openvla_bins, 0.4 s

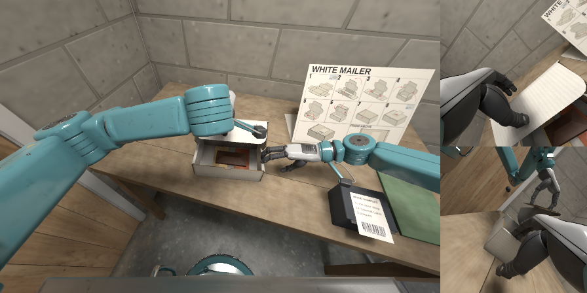R 183 62 530, -49 45 74, -85 -44 -29, 73, tips 15 3 124, 22 91 125, 4 91 125. L 18 -73 454, 3 38 92, -11 92 -38, 57, tips 15 -11 125, 21 -82 125, 4 -83 125. Base. Head 0 52. Camera 520, 0 -62 -78

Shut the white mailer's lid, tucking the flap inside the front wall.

128 128 128 128 128 128 154 128 128 128 128 128 128 128 128 128 128 128 128 128 128 128 154 127 128 127 128 128 128 128 128 128 128 128 128 128 128
